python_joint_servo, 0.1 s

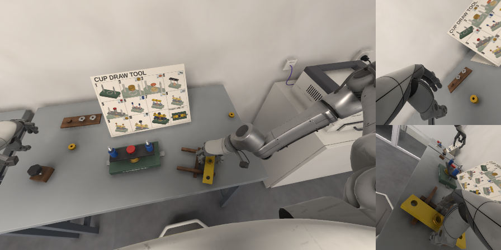R joints 63 64 -122 119 -19 -16 79, 405 -170 881, 0 0 -100, 37 93 0, 51, tips 13 17 134, 26 85 135, 7 85 135, -11 43 71. L joints 24 97 -67 116 -18 -30 103, 554 498 1042, 32 18 -93, -94 13 -30, 44, tips 14 -21 134, 25 -80 135, 7 -81 135, -11 -44 71. Torso joints 865. Base. Camera 127 -13 1555, 59 -12 -80, -20 -98 0
right.servo_j([1.106, 1.118, -2.129, 2.084, -0.330, -0.284, 1.381])
right.gripper.move(0.051)
right.move_thumb(0.013, 0.017, 0.134)
right.move_index(0.026, 0.085, 0.135)
right.move_middle(0.007, 0.085, 0.135)
right.move_ring(-0.011, 0.043, 0.071)
left.servo_j([0.422, 1.688, -1.169, 2.018, -0.316, -0.525, 1.793])
left.gripper.move(0.044)
left.move_thumb(0.014, -0.021, 0.134)
left.move_index(0.025, -0.080, 0.135)
left.move_middle(0.007, -0.081, 0.135)
left.move_ring(-0.011, -0.044, 0.071)
torso.move(0.865)
base.move(0.000, 0.000, 0.000)

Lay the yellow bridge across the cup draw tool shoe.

right.gripper.move(0.042)
right.move_thumb(0.014, 0.022, 0.134)
right.move_index(0.026, 0.079, 0.135)
right.move_middle(0.007, 0.080, 0.135)
right.move_ring(-0.011, 0.044, 0.071)
